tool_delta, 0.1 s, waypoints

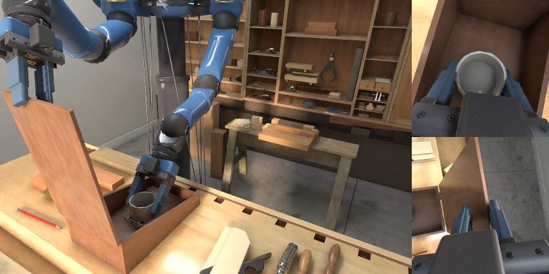R -277 142 446, 20 76 -61, -47 -47 -74, 30. L -155 461 588, -33 69 -65, -89 0 45, 66. Camera 512, 0 42 91, 100 -1 0

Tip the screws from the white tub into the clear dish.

R500501503500500500500 L492502503500499500497
